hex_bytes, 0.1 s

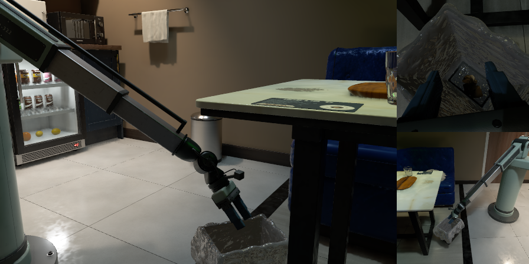R 140 506 955, 54 80 -26, -42 0 -91, 60. Camera 797, 0 22 98, 100 0 0

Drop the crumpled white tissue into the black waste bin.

8257FA755800800800000
